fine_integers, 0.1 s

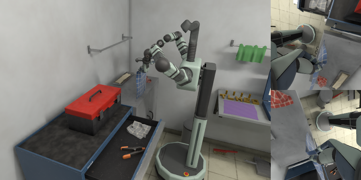R 428 -76 1219, 78 38 -50, -54 0 -84, 0, tips 13 32 105, 18 41 105, 3 38 106, -11 39 102. L 429 157 1218, 75 -47 -47, 53 0 85, 0, tips 13 -32 105, 18 -42 106, 3 -40 106, -10 -38 103. Base. Camera -22 1515 1734, 30 -85 -44, -94 -35 2
42812,-7609,121942,-16636,13417,-5313,0,1280,3194,10549,1764,4097,10513,346,3840,10562,-1097,3864,10203,42941,15736,121839,16667,12584,4464,0,1275,-3243,10528,1755,-4242,10556,347,-3954,10595,-1043,-3828,10253,0,0,0

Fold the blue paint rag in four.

42028,-7375,121397,-16905,13151,-5019,0,1381,4735,10000,1683,3259,10165,394,3406,10323,-1091,3937,10247,42226,16046,121287,16750,12579,4335,0,1353,-4636,10062,1680,-3404,10230,332,-3420,10369,-1039,-3811,10245,-9,5,1
